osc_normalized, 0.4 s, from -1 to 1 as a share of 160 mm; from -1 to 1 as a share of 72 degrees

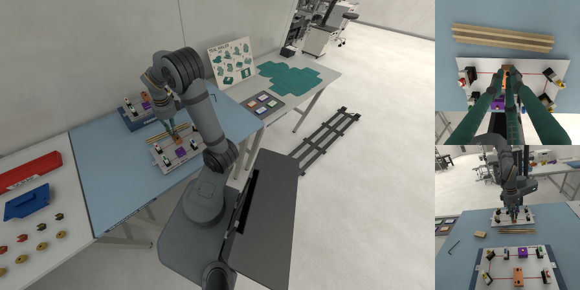R 385 -283 71, 1 0 -100, 25 -97 0, 17. Base. Camera -32 102 668, 22 -54 -81, -92 -38 0

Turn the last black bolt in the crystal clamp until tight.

[0.001, -0.004, 0.009, -0.007, -0.002, 0.694, 0.73, 0.000, 0.000, 0.000]
